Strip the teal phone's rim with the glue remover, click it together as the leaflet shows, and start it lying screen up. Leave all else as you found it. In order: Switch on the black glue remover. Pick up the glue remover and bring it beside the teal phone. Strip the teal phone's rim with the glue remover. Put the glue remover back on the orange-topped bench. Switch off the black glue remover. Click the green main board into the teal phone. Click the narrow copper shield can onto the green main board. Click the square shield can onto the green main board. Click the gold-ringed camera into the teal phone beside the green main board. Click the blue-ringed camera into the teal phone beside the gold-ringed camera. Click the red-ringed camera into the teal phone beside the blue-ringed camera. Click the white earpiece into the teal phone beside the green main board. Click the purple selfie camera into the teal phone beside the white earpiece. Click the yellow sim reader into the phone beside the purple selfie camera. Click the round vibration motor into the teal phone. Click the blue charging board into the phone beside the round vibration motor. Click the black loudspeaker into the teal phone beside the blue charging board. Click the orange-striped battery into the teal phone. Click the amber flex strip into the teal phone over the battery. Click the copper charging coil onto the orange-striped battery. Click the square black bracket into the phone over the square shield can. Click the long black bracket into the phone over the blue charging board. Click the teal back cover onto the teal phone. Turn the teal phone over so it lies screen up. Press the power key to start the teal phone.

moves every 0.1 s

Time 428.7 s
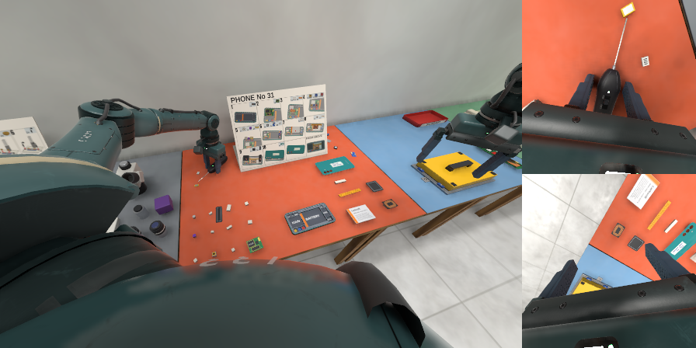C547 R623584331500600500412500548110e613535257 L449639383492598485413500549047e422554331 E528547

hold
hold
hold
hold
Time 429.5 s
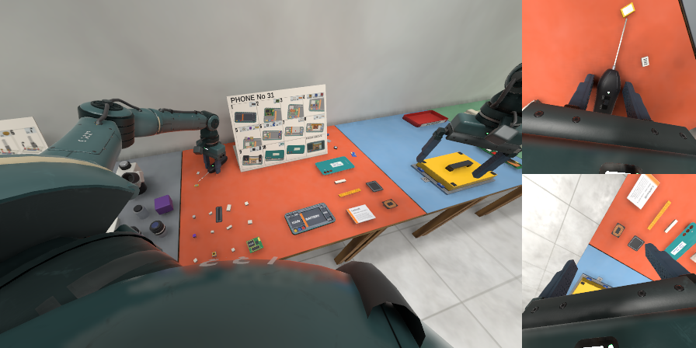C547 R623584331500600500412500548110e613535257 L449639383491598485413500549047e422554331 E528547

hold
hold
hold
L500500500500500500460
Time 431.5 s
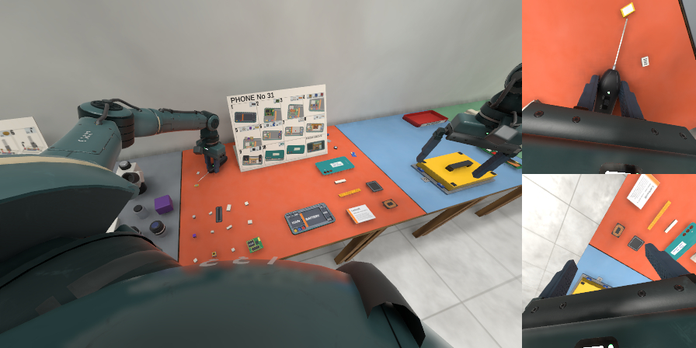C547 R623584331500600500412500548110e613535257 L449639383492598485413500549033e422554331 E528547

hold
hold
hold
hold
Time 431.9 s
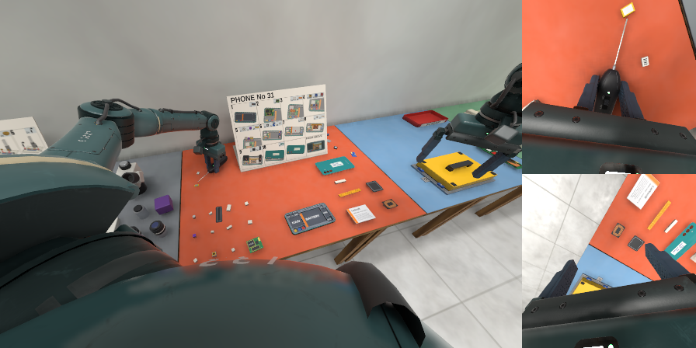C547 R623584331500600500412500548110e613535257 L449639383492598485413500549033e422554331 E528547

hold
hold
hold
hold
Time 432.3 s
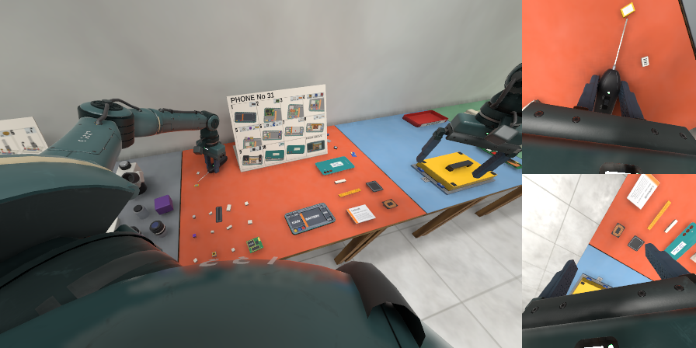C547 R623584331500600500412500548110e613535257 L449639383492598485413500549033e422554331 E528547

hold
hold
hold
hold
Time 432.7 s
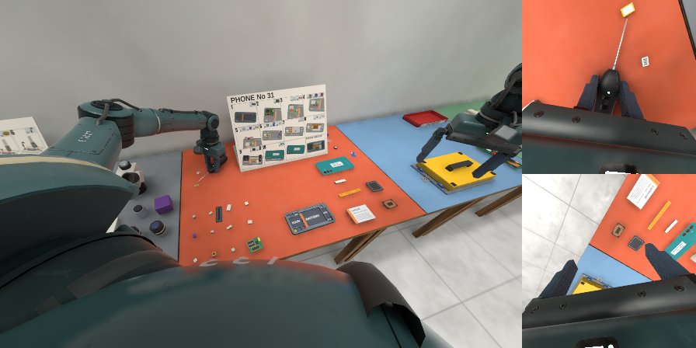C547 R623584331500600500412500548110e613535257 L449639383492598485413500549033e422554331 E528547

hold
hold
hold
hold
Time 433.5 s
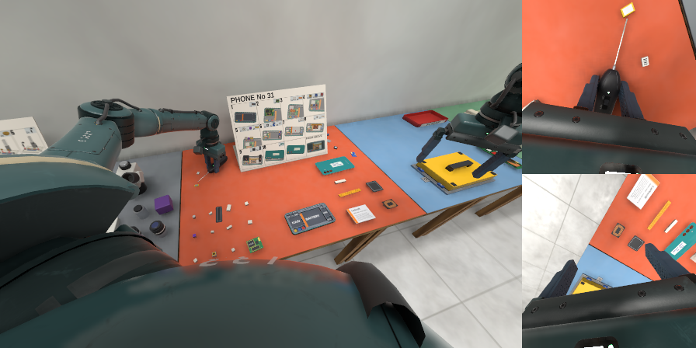C547 R623584331500600500412500548110e613535257 L449639383492598485413500549033e422554331 E528547

hold
L501491498
L504482494500499500500
L513477484501496500500
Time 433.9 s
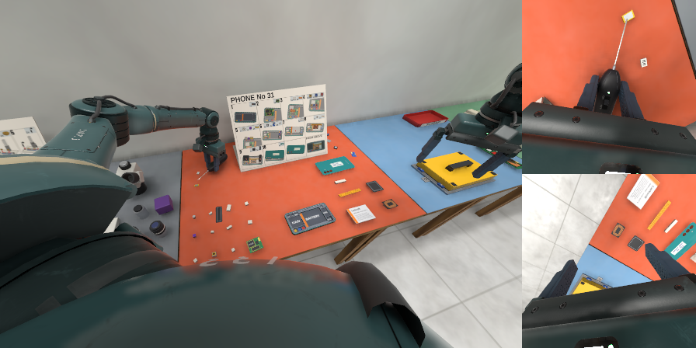C547 R623584331500600500412500548110e613535257 L450634381492598485412500548033e420552330 E528547

L521479472500493500500
L528486462500490500500
L533492457500487499500e490494495
L536498457500485499500e497496499
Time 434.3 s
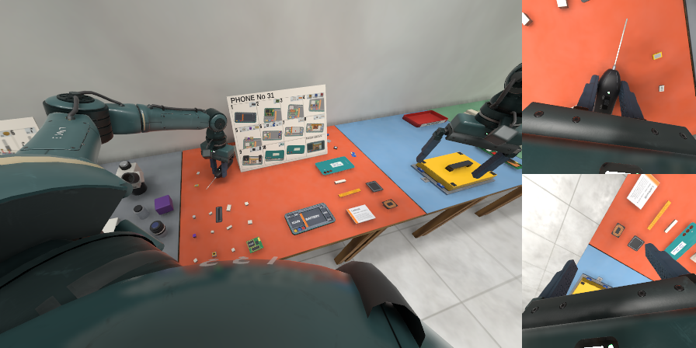C547 R623584331500600500412500548110e613535257 L462629365494599485406499534033e414549328 E528547

L539499459499485499500
L542500461499485500500
L545499465500485500500
L547501468500485499500
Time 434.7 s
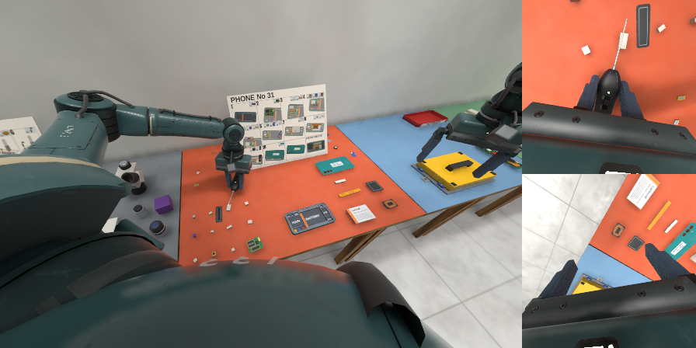C547 R623584331500600500412500548110e613535257 L480629350497599484401499514033e417549330 E528547

L548501472500485499500e526503512
L550502475500485500500e531504513
L550504479500485500500e534507512
L543510482500485499500e531509509
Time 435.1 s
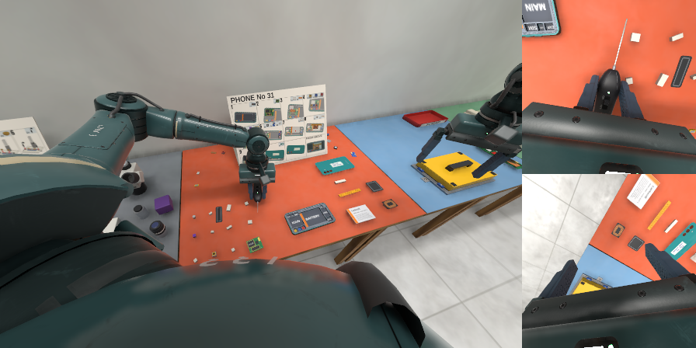C547 R623584331500600500412500548110e613535257 L501631340501599483400500492033e429552335 E528547

L535514487500486499500
L522516492500488500500
L511516496500491500500
L503511499500494500500
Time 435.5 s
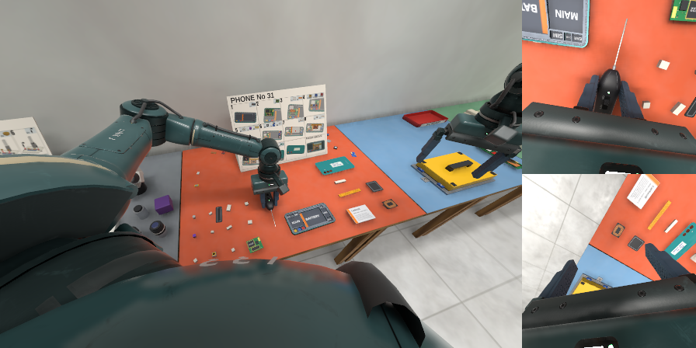C547 R623584331500600500412500548110e613535257 L509637337504599484403500477033e438556336 E528547

L501506499
L500503500
L500503500
L500503501
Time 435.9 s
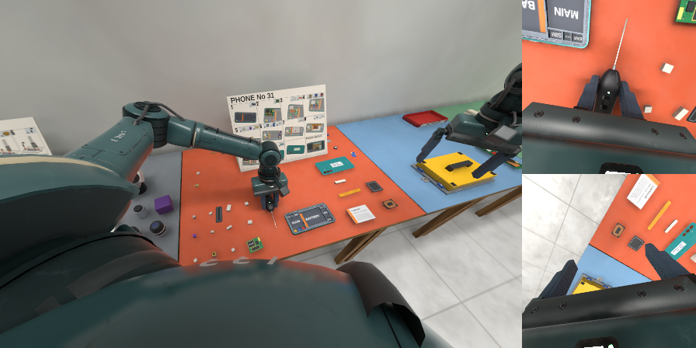C547 R623584331500600500412500548110e613535257 L509639337504599484403500476033e438557336 E528547

L500503501
hold
hold
hold
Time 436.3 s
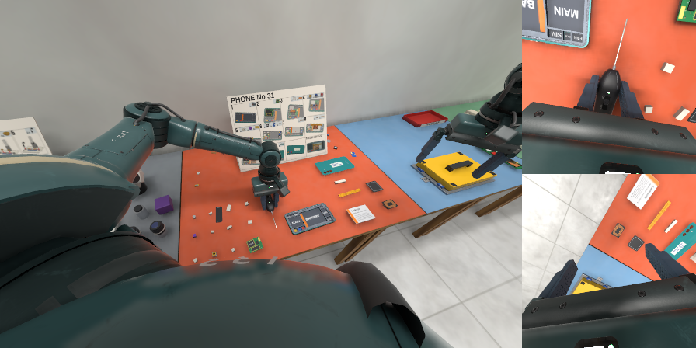C547 R623584331500600500412500548110e614535257 L509639337504599484403500476033e438557336 E528547

L500500500501500500515
L500499500
L499499500500501500500
L498501499498502499500
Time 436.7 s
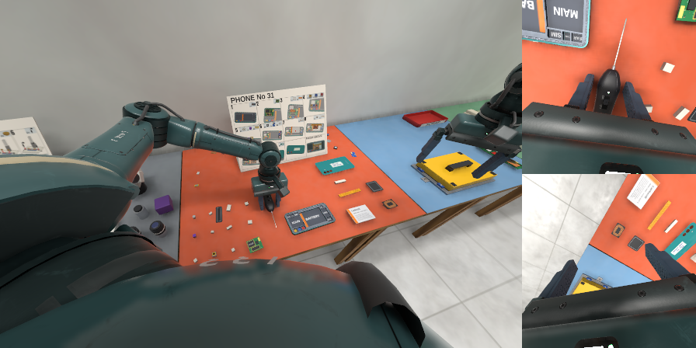C547 R623584331500600500412500548110e613535257 L509639337504599484403500477048e438557336 E528547

L498501499492501498500
L499500499485500497500
L500499499482500496500
L501499499481500496500
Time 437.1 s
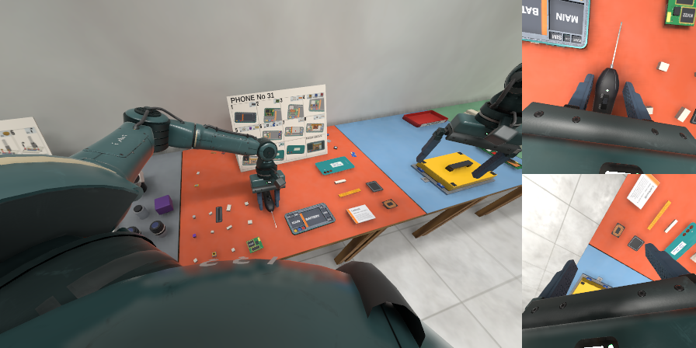C547 R623584331500600500412500548110e614535257 L508639336508593464403500477048e438560335 E528547

L501499499481500496500
L501499499481500496500
L500499499481500496500
L500499499481500496500
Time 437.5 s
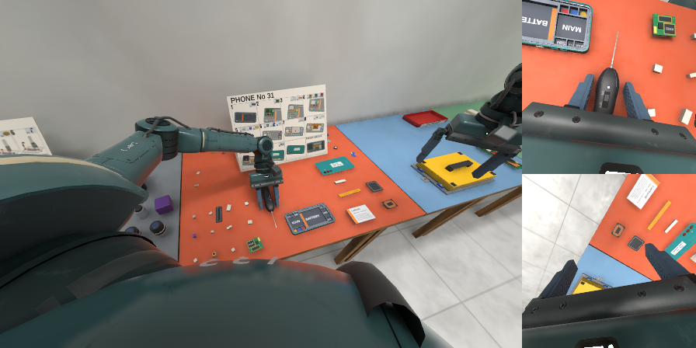C547 R623584331500600500412500548110e614535257 L509638336514579440403500477048e441565334 E528547

L500499499482500495500
L500499499483500496500
L500500500489500498500
hold
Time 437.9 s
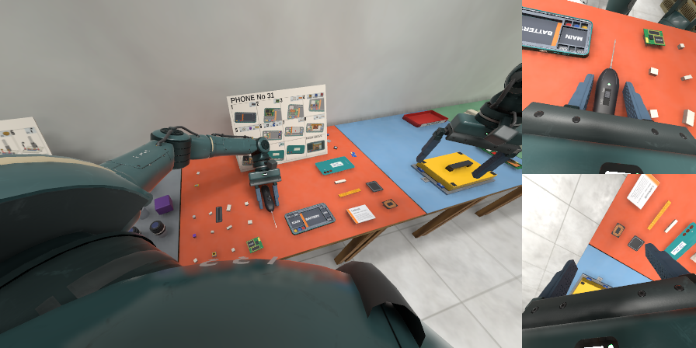C547 R623584331500600500412500548110e614535257 L509638336517564425403500477048e447571333 E528547

L500500500
hold
hold
hold
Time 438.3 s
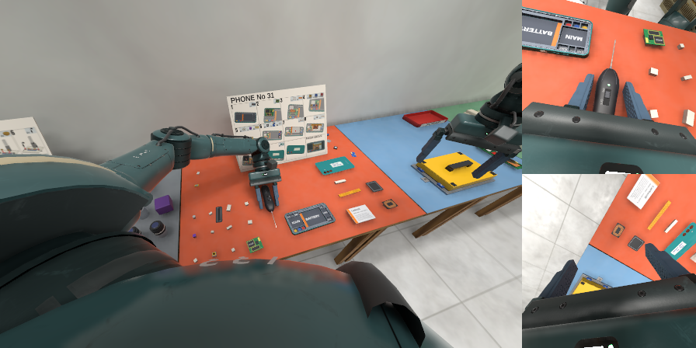C547 R623584331500600500412500548110e614535257 L509638336517565426403500477048e448571333 E528547

hold
hold
hold
hold
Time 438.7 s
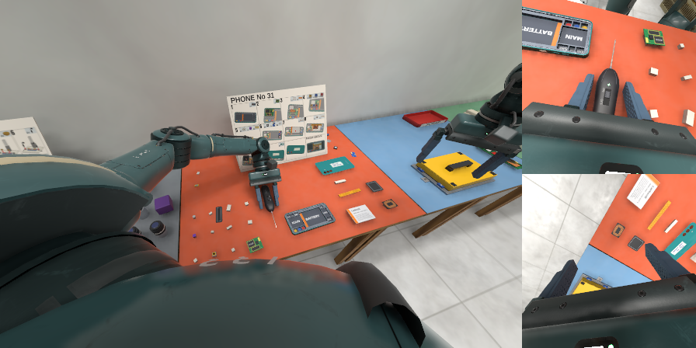C547 R623584331500600500412500548110e613535257 L509638336517565426403500477048e447571333 E528547

hold
hold
L500500500500500500460
L500500500500500500460
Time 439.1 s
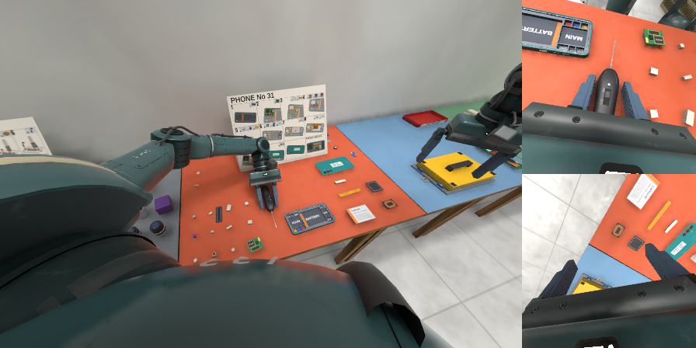C547 R623584331500600500412500548110e613535257 L509638336517565426403500477038e447571333 E528547

L500500500500500500460
L500500500500500500466
hold
hold
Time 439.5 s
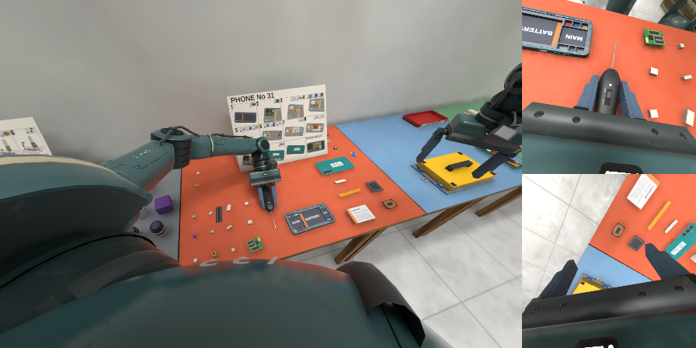C547 R623584331500600500412500548110e613535257 L509638336517565426403500477033e447571333 E528547

hold
hold
hold
hold
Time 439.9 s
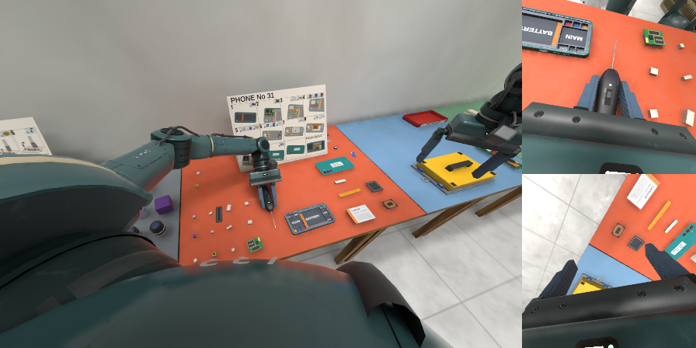C547 R623584331500600500412500548110e613535257 L509638336517565426403500477033e447571333 E528547

hold
hold
L500494500
L500488500e494490503
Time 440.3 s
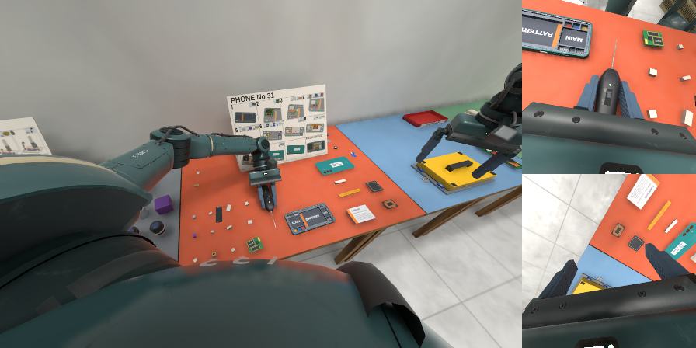C547 R623584331500600500412500548110e613535257 L509636336517565426403500477033e447571333 E528547

L501481501504500501500
L501477501509501502500
L504471501514501503500
L507468501517501503500
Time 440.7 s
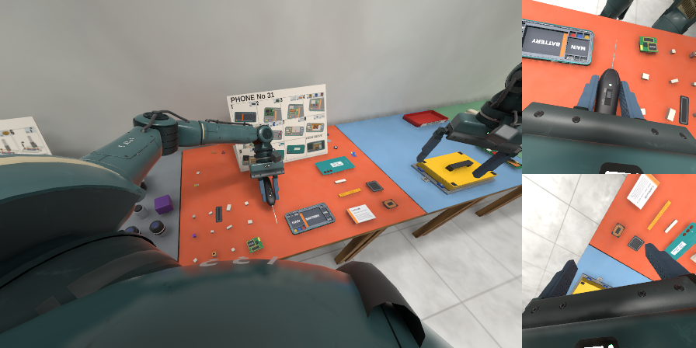C547 R623584331500600500412500548110e613535257 L510626336514576436402500478033e442562335 E528547

L513468500518501503500
L518470499518501504500
L524475497518501504500
L529481495519502504500e522476506
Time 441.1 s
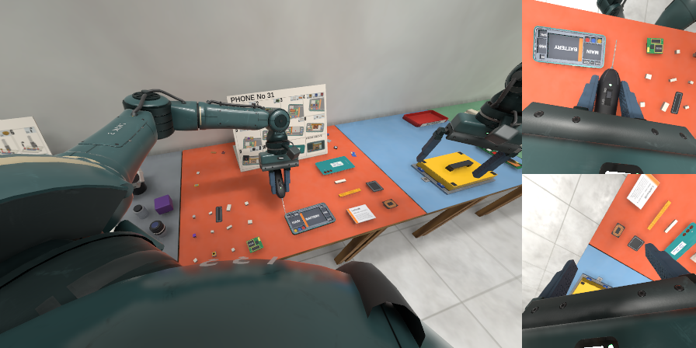C547 R623584331500600500412500548110e613535257 L518615335509590458402500480033e442552337 E528547

L533489493519502503500e529481505
L536495493519502503500e534486503
L536499493518501503500e538490501
L536500494518501503500e541488499
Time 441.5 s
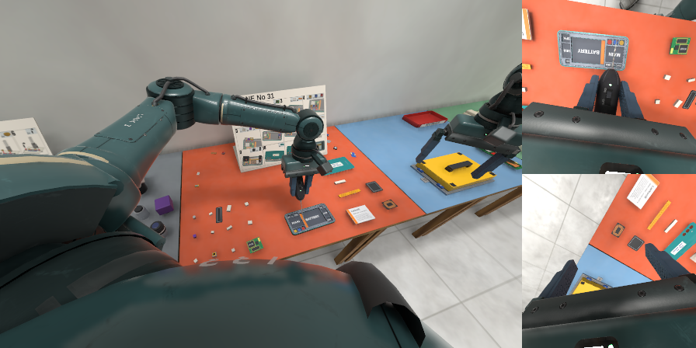C547 R623585331500600500412500548110e614535257 L533614332503599484402500482033e456546339 E528547

L533502494519501503500
L529503495519501503500
L523505497519502503500
L518508499518502503500
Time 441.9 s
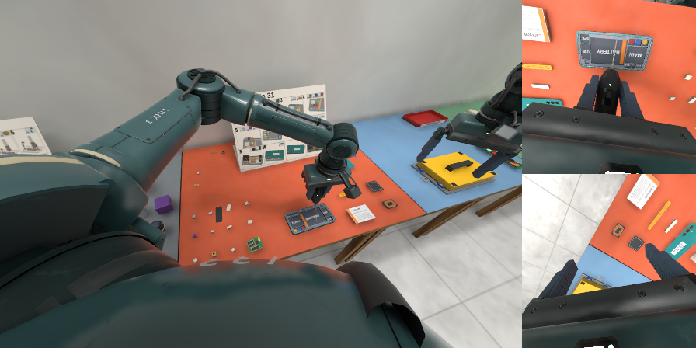C547 R623584331500600500412500548110e613535257 L544615331498599511401500484033e472542337 E528547

L512509501516501502500
L506508501512501501500
L502505501507501501500
hold
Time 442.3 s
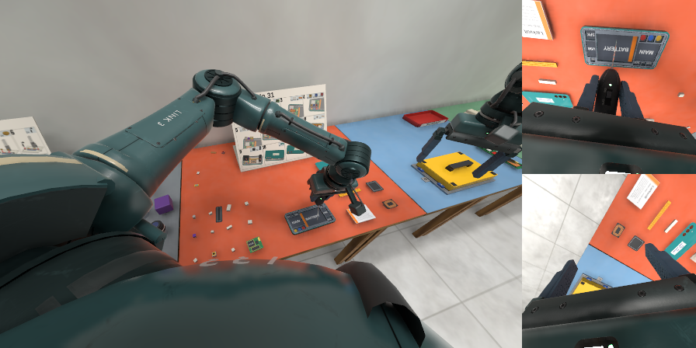C547 R623584331500600500412500548110e613535257 L547618331496597526401500485033e480541334 E528547

hold
hold
hold
hold
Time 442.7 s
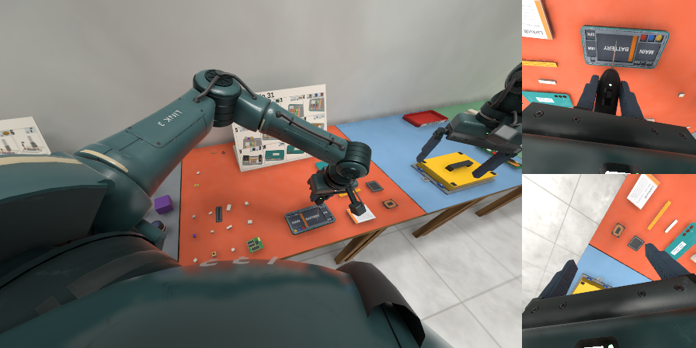C547 R623584331500600500412500548110e613535257 L547617331496597526401500485033e480541334 E528547

hold
hold
hold
hold
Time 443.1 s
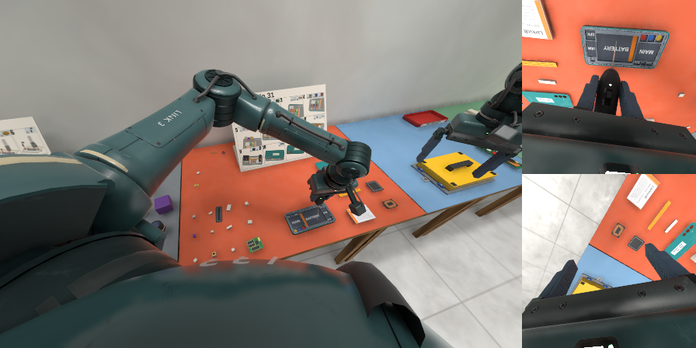C547 R623584331500600500412500548110e613535257 L547617331496597526401500485033e480541334 E528547

hold
hold
hold
hold
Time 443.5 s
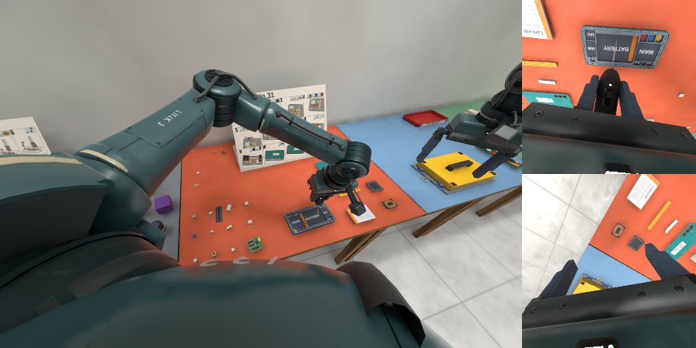C547 R623584331500600500412500548110e613535257 L547618331496597526401500485033e480541334 E528547

hold
L501500497
L502500494
L503501492
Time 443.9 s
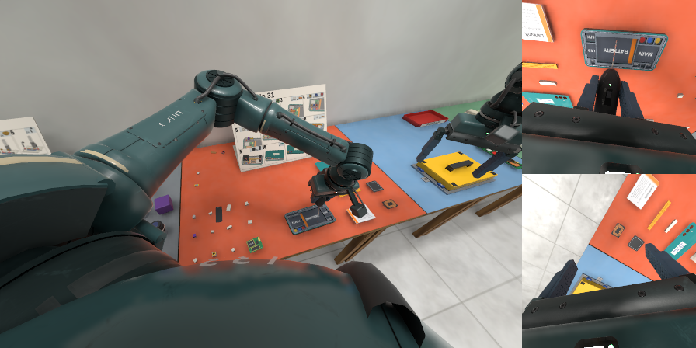C547 R623584331500600500412500548110e613535257 L547618330496597526401500485033e481542334 E528547

L504502492
L503503495
L501503498
hold
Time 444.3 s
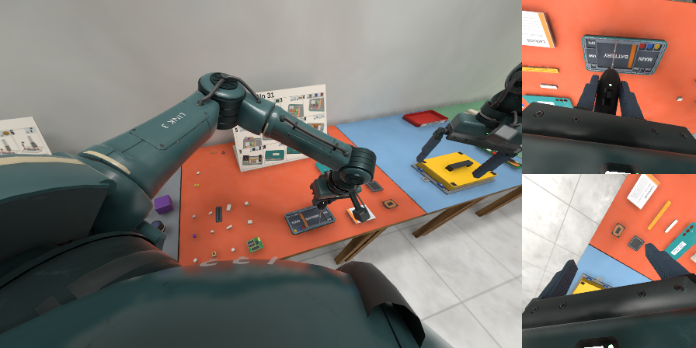C547 R623584331500600500412500548110e613535257 L548619328496597526401500485033e482542334 E528547

hold
hold
hold
L500500500
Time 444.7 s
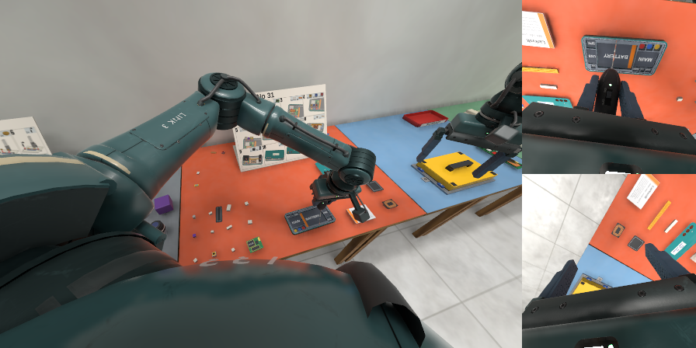C547 R623584331500600500412500548110e613535257 L548619328496597526401500485033e482543334 E528547

L500501500
hold
hold
hold
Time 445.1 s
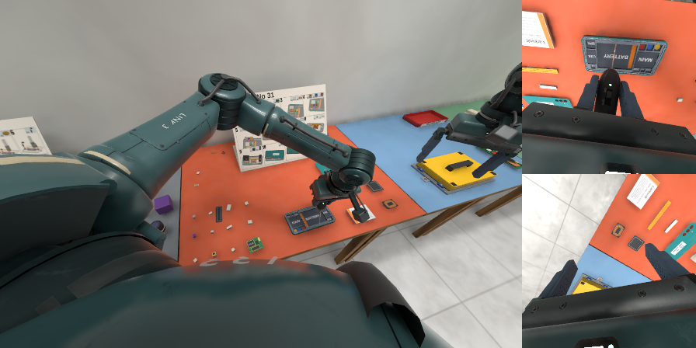C547 R623584331500600500412500548110e613535257 L548619328496597526401500485033e482543334 E528547

hold
L500500500
hold
hold
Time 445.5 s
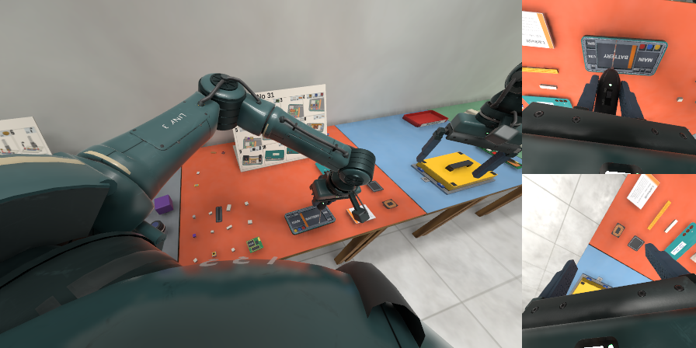C547 R623584331500600500412500548110e613535257 L548619328496597526401500485033e482543334 E528547

L500500500
hold
L500501500
hold
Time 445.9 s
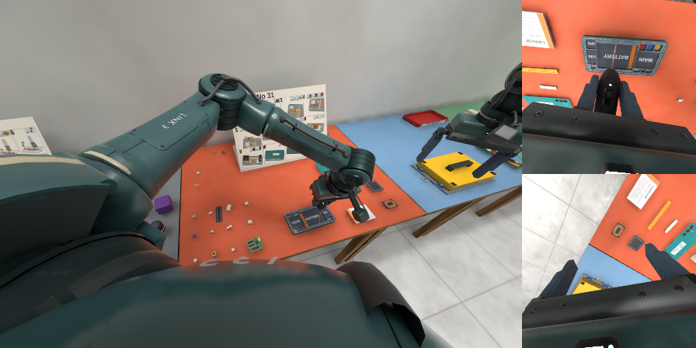C547 R623584331500600500412500548110e613535257 L548619328496597526401500485033e482543334 E528547

hold
hold
hold
hold
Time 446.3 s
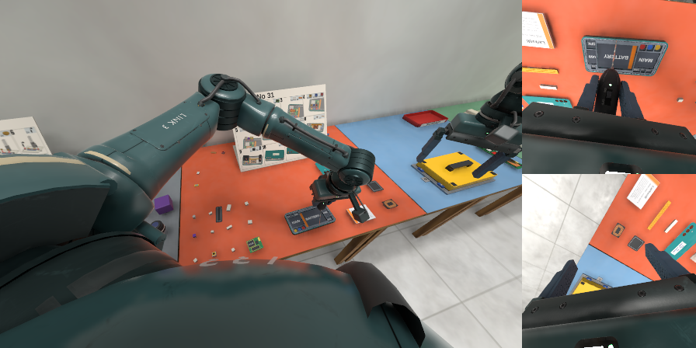C547 R623584331500600500412500548110e613535257 L548619328496597526401500485033e482543334 E528547

hold
hold
L501501501
L502501501
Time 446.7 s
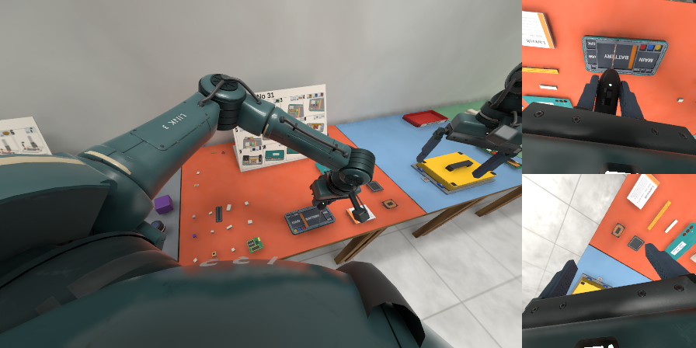C547 R623584331500600500412500548110e613535257 L548619328496597525401500485033e482543334 E528547

L502501501
L502501501
hold
L501501501
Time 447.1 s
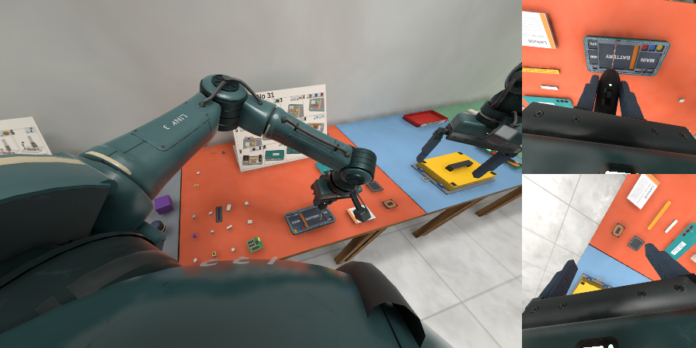C547 R623584331500600500412500548110e613535257 L549619328496597525401500485033e483543333 E528547

L502500501
hold
L502501501
L502501501
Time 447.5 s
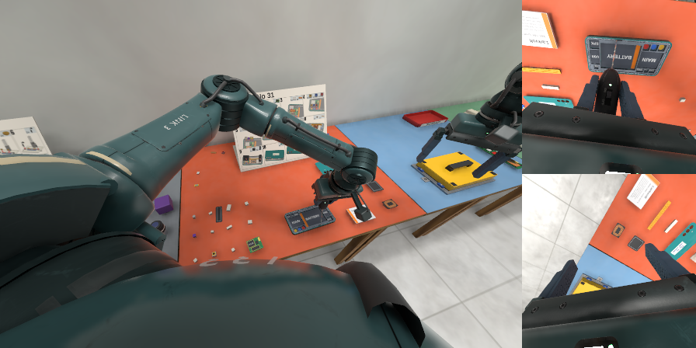C547 R623584331500600500412500548110e613535257 L550619329496597525401500485033e483543333 E528547

hold
L502501500
L502500501
hold
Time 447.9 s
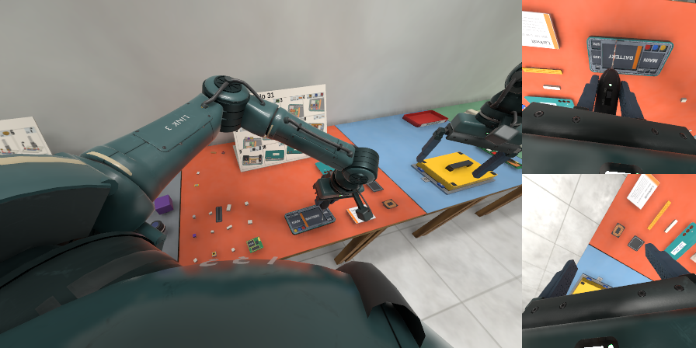C547 R623584331500600500412500548110e613535257 L550619329496597525401500485033e484543333 E528547

L501501501
L502501501
L502501501
hold
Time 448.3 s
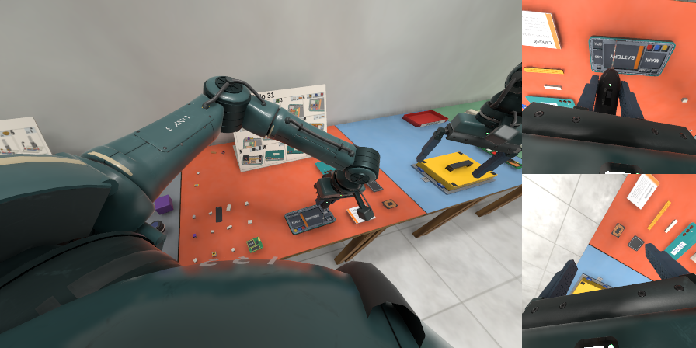C547 R623584331500600500412500548110e613535257 L551619329496597525401500485033e484544333 E528547

L501501501e503496499
L502501501e502496499
Re500497499
L502500501
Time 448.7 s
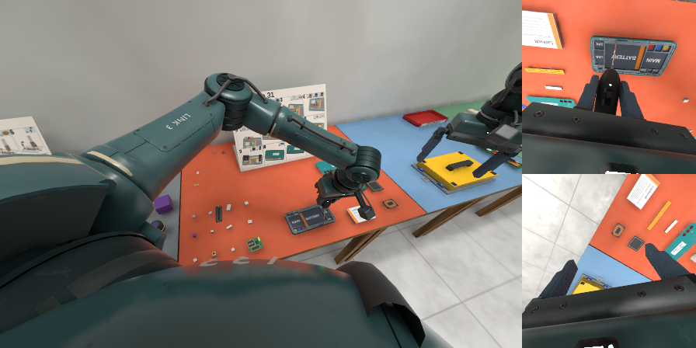C547 R623584331500600500412500548110e613534257 L552619330496597525401500485033e485542332 E528547

hold
L502501500
L502501500
L502501501
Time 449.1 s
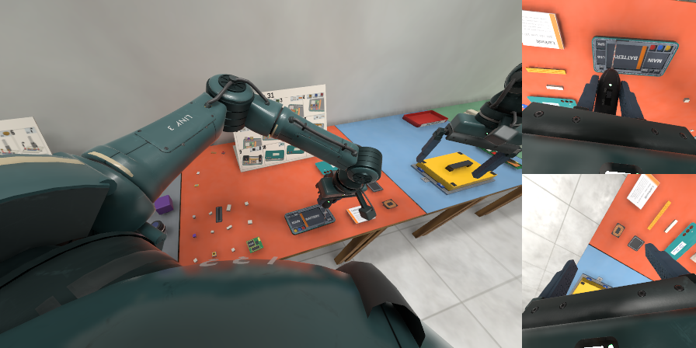C547 R623584331500600500412500548110e613534257 L553620330496597525401500485033e486543332 E528547

hold
hold
hold
hold
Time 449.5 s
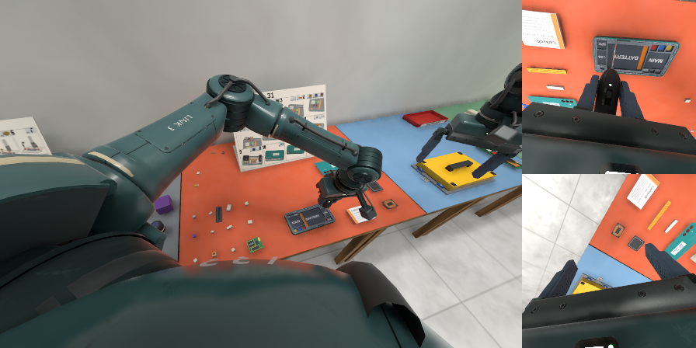C547 R623584331500600500412500548110e613534257 L553620330496597525401500485033e486543332 E528547

hold
hold
L501501500
hold
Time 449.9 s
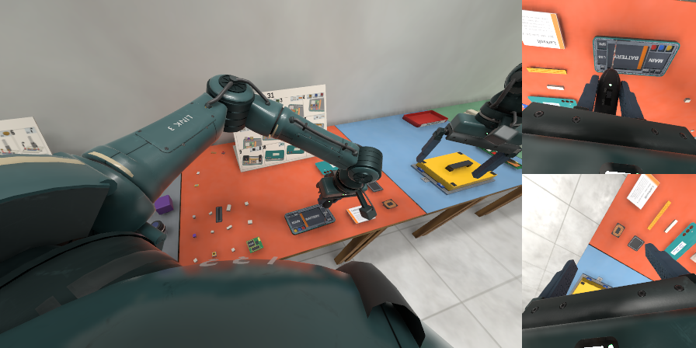C547 R623584331500600500412500548110e613534257 L553620330496597525401500485033e486543332 E528547

L502500500
L502500501
L502500501
L502501501
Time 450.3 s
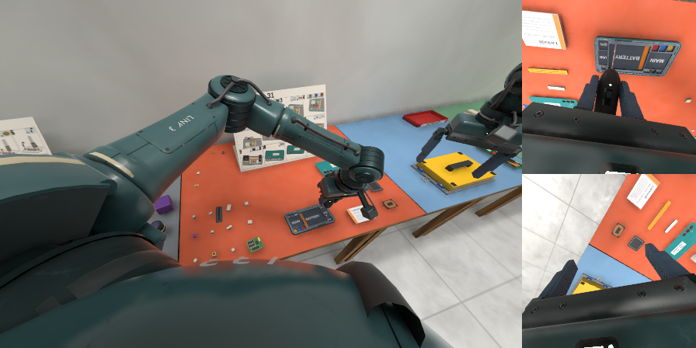C547 R623584331500600500412500548110e613534257 L554620330496597525401500485033e487543331 E528547

L502501501
L502500501
hold
L502501500
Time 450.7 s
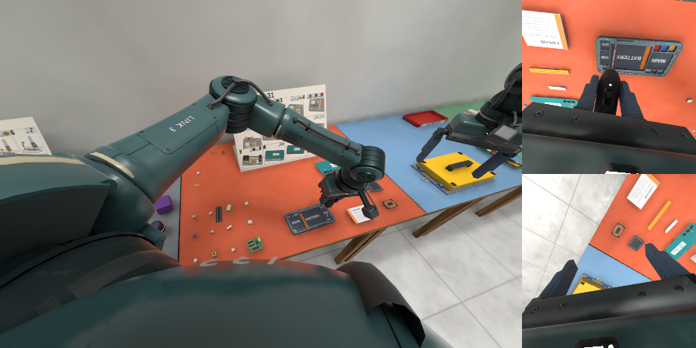C547 R623584331500600500412500548110e613534257 L554620330496597525401500485033e487543331 E528547

L502500501
L502500501
L502501501
hold
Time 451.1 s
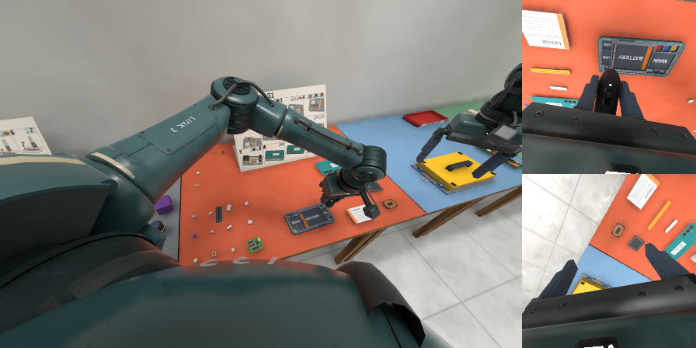C547 R623584331500600500412500548110e613534257 L555620331496597525401500485033e488543331 E528547

L502500500
L502500501
hold
L501501501
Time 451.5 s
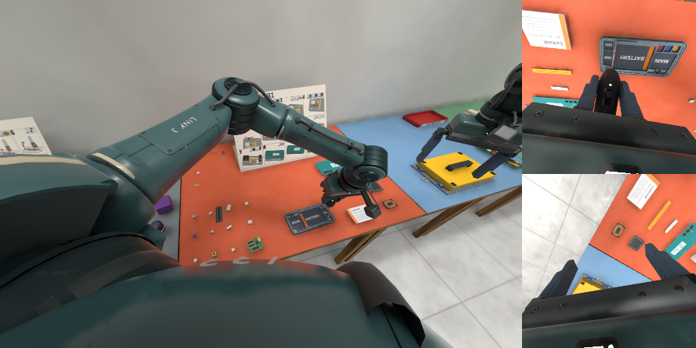C547 R623584331500600500412500548110e613534257 L556620331496597525401500485033e488543331 E528547

L502501501
hold
L501500501
L501500501
